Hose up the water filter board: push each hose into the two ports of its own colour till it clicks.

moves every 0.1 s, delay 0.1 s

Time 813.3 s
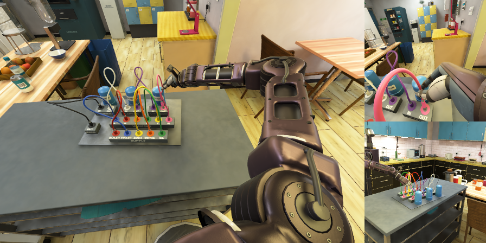C549 R482602390428569504509504600000t513529605i514543606m505538553r492536547l481535543e563552327 E464549

R503497493
R503497493
R503497493
R503497493
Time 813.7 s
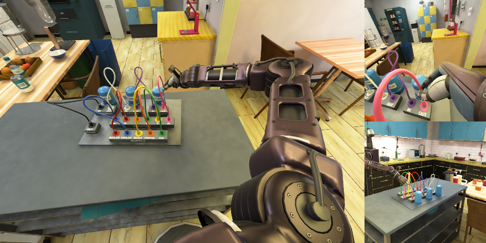C549 R483601388428569504509504600000t513529605i514543606m505538553r492536547l481535543e565552326 E464549

hold
hold
hold
R499501499
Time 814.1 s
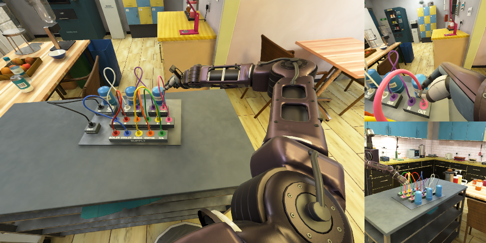C549 R484600387428569504509504600000t513529605i514543606m505538553r492536547l481535543e567552325 E464549

R498502499
R498503500
R498503500
R498503500
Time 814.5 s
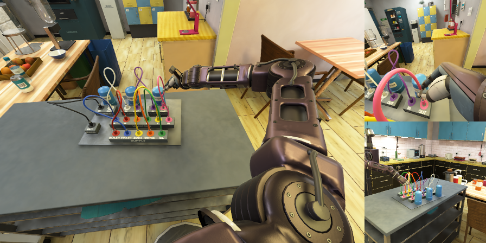C549 R483601387428569504509504600000t513529605i514543606m505538553r492536547l481535543e566552325 E464549

R498503500
R498503500
R498503500
R498502499
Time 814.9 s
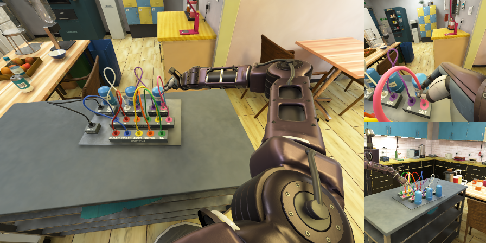C549 R483603388428569504509504600000t513529605i514543606m505538553r492536547l481535543e566553326 E464549

hold
hold
hold
R499494501500501500500
R499488504
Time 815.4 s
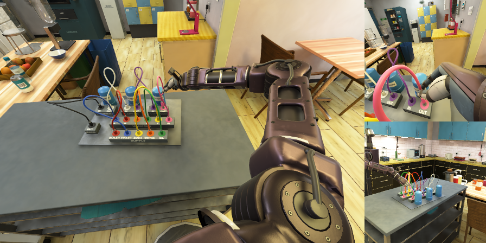C549 R483603388428569504509504600000t513529605i514543606m505538553r492536547l481535543e565553326 E464549

R503484505501502499500e501491499
R509483506501503499500e505490497
R516487505501503499500e511494494
R522494503501502499500e513497493
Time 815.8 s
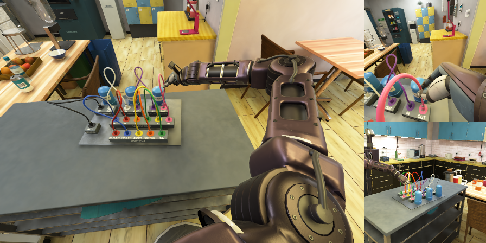C549 R485597390429570506512503599000t513529605i514543606m505538553r492536547l481535543e566550325 E464549

R524499502501502499500e515502492
R524502502501503499500e514503492
R523505501
R522507501500503500500
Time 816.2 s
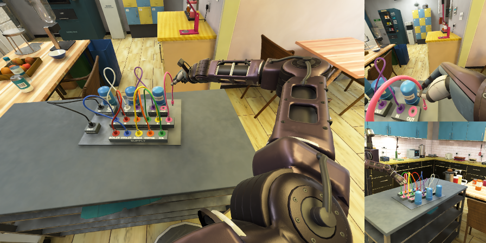C549 R494597392430571510516502599000t513529605i514543606m505538553r492536547l481535543e572550322 E464549

R523509501500503499500
R522510501501503499500
R522511500501503499500
R520511500
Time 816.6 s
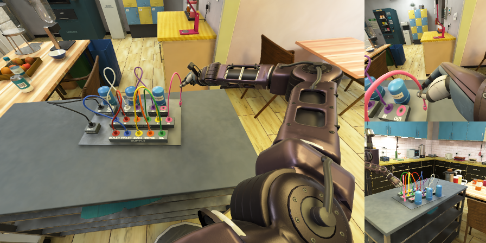C549 R504600393431571513520501598000t513529605i514543606m505538553r492536547l481535543e577552319 E464549

R517510500501502499500
R513508500
R507504499
hold
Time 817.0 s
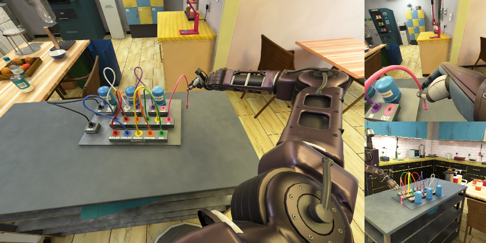C549 R512605393432572516522500597000t513529605i514543606m505538553r492536547l481535543e580554316 E464549

hold
hold
hold
R501500498
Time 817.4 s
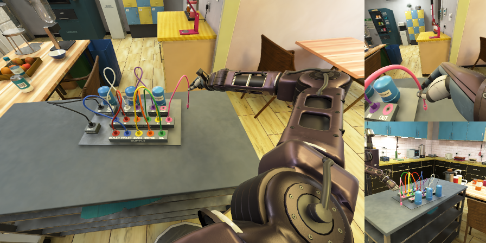C549 R512605393432572516522500597000t513529605i514543606m505538553r492536547l481535543e580554316 E464549

R503501496
R506503494
R507503493
R507504493
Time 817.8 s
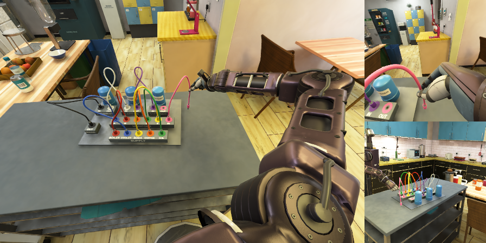C549 R514606392432572516522500597000t513529605i514543606m505538553r492536547l481535543e582555314 E464549

R506505493
R501504496500501499500
R496502499
R491501501499501498500
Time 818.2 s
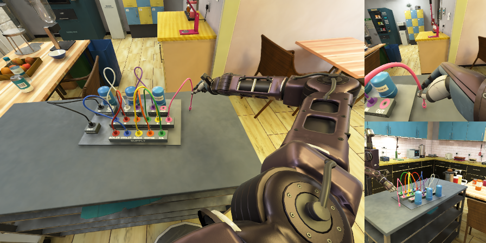C549 R516608390433572516523500597000t513529605i514543606m505538553r492536547l481535543e583555313 E464549

R488501502499501497500
R486501503499501497500
R486501503499501497500
R486502503499501496500
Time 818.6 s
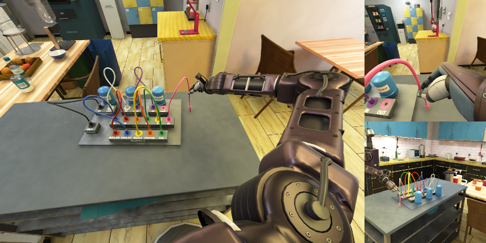C549 R511609391436575516524500597000t513529605i514543606m505538553r492536547l481535543e579555317 E464549

R485502503500501496500
R483503504500501496500
R483503504499502496500
R483504505499502496500e481496512
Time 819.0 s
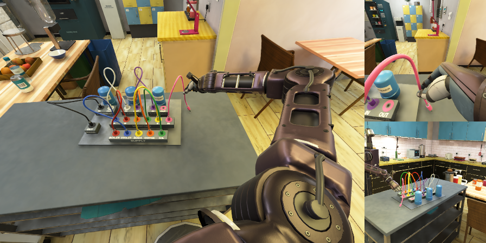C549 R506610393440578516526500597000t513529605i514543606m505538553r492536547l481535543e574554321 E464549

R482506505499501496500e480497512
R482508505499501496500e479499512
R482509504499502495500e477501510
R483507504499502495500e478499509
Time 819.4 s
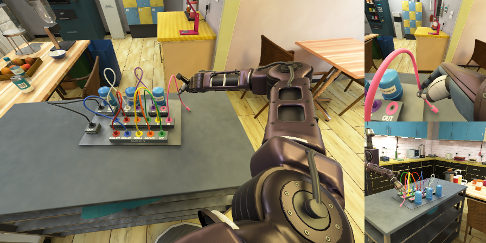C549 R499613395444582516527500596000t513529605i514543606m505538553r492536547l481535543e566554326 E464549

R486505503
R492502501500501498500
hold
R500499499500500500500
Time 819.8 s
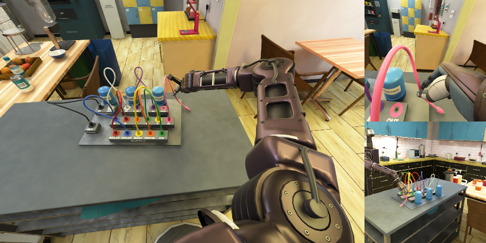C549 R494616397449585516530500596000t513529605i514543606m505538553r492536547l481535543e559553329 E464549

hold
hold
hold
Rt501518494
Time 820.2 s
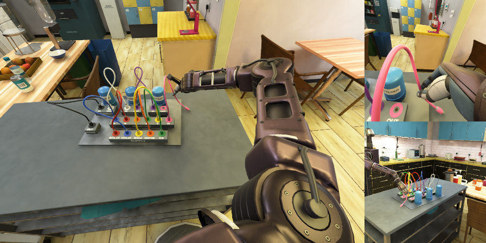C549 R494616397449585516530500596000t513529605i514543606m505538553r492536547l481535543e558553329 E464549

Rt500512496i501491496m500499502r500500501l501499502
Rt500500498i499505499m500500505r500499503
Rt500493499i499514500m500498507r500498507l501498506
Rt500491500i499514500m500499505r500499505
Ri499511500m500500503
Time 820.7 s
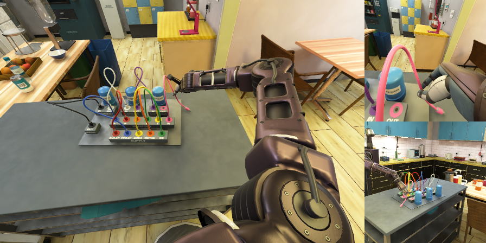C549 R494616397449585516530500596002t513528604i513548605m505537557r492535550l482534545e558553329 E464549

Rt500497500i500504500m500500502r500500502
Rm500500502l500500501
R502499498t500498500i500501500m500500502r500500502
R509499497
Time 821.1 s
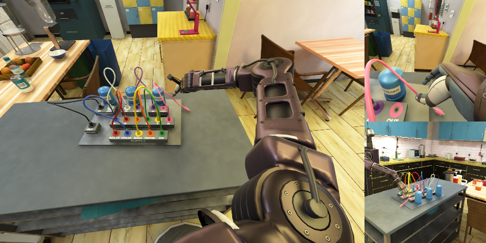C549 R494616397449585516530500596013t513522604i513558605m505536561r492534554l482533549e558553329 E464549

R516498496m500500501r500500501
R520497495
R520497495
R520498495
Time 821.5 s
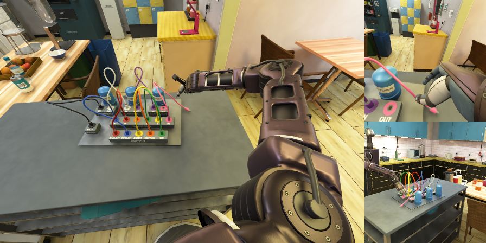C549 R500615396449585516530500596016t513520604i513559605m505536562r492534555l482533550e564553326 E464549

R518498496
R510499497
R503499499
hold
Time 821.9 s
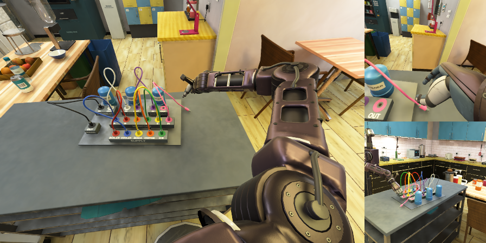C549 R507615395449585516530500596016t513520604i513559605m505536562r492534555l482533550e569554324 E464549

hold
R500502499499499496500
R500506500498498491500
R500511501497498487500
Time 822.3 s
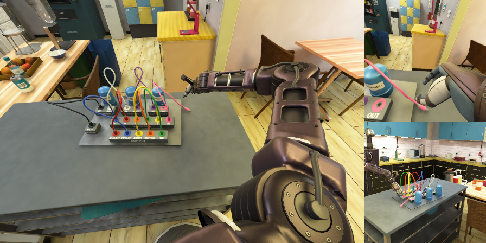C549 R507615395452587514529500596016t513520604i513559605m505536562r492534555l482533550e568553324 E464549

R500514501496497485500
R501516501496497483500
R502516501496497483500
R501515501496497483500
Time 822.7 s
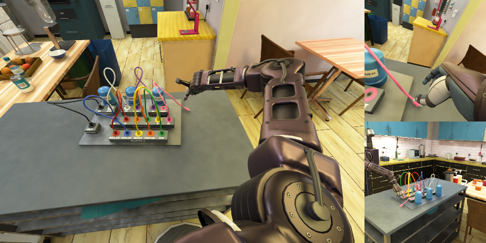C549 R508622396472596507525500597016t513520604i513559605m505536562r492534555l482533550e560553328 E464549

R499513501496497483500e479506508
R498516500497498486500e481511505
R498520499498498489500e482513505
R499518499
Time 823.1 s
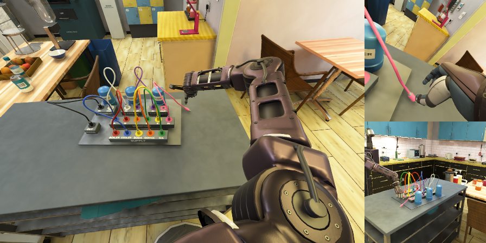C549 R509628396491600501521500598016t513520604i513559605m505536562r492534555l482533550e553555331 E464549

R499513499500500498500
R500507499
hold
hold
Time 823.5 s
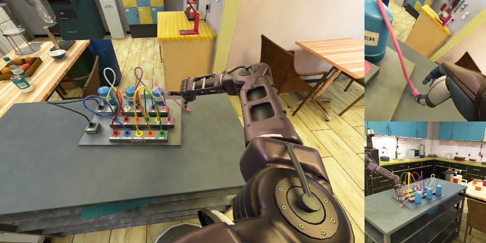C549 R509635396497600500520500598016t513520604i513559605m505536562r492534555l482533550e549558331 E464549

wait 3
R500498498
hold
hold
R500499499
hold
Rt500501500i500499500
R499503498500499501500t500506499i500495499m500500499r500500499
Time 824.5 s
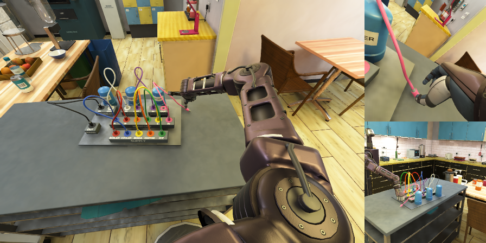C549 R509634396497600501520500598016t513520604i513559605m505536562r492534555l482533550e550558331 E464549

R499507498501498502500t500501500i499500500m500500501r500499500
R500512498501497502500t500506499i500495499m500500499
R499514498500497502500t500499500i500501500m500500501r500500501
R499513498
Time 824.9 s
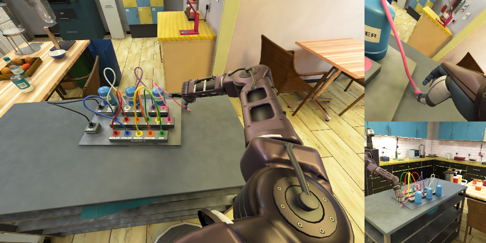C549 R509637396495600501518500598012t513523604i513557605m505536562r492533555l482533550e550560331 E464549

R499509498
R499504498
R500501499
hold
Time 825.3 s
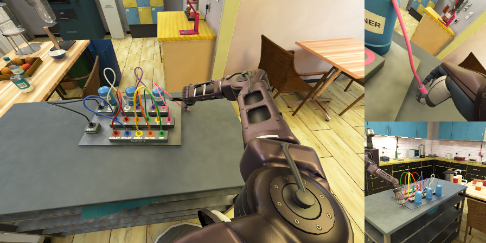C549 R509642396494600501516500599013t512522604i513557605m505536563r492534556l482533550e549563331 E464549

hold
Rt500504500i500497500
hold
hold
Rt500503500i500497500
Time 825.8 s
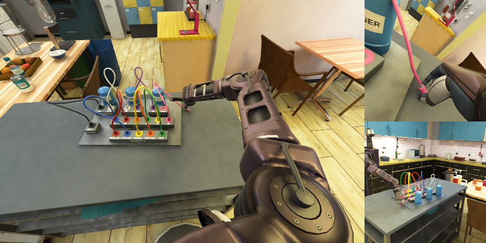C549 R509642396494600501516500599008t513525604i513555605m505536563r492534556l482533550e549563331 E464549

Rt500503500i500497500
Ri500497500
Rt500503500i500496500
Rt500503500
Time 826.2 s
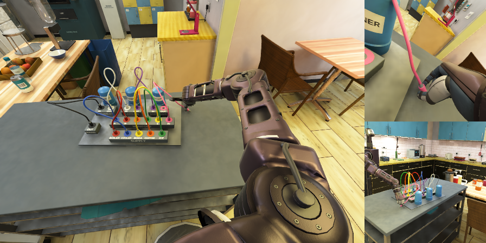C549 R509642396494600501516500599005t513527604i513553605m505536563r492534556l482533550e549563331 E464549

hold
Rt501510497i502491497m500500498r500500498l500500499
Rt502517493i503484493m500500497l500500498
Rt502518493i503483493r500500497
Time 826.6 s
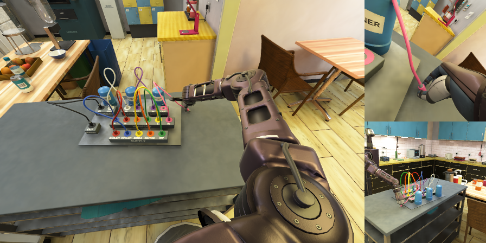C549 R509642396494600501516500599002t513529604i514551605m505536561r492534554l482533549e549563331 E464549

Rt502519493i503482493m500500497l501500498
Rt502518493m500500497r500500498l501501498
R500498499r500500498
R500495499m500500497r500500498l500500498
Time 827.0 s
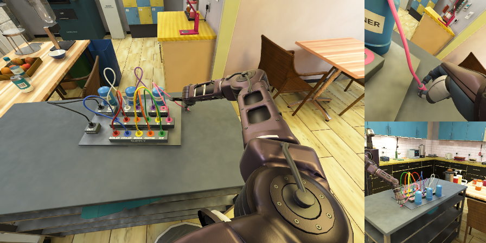C549 R509642396494600501516500599001t512530604i517550605m505537558r492534552l483534547e549562331 E464549

R500491498
R500486498t504517493i499482492m500500497r500500498l500500498
R500483498
R500488499
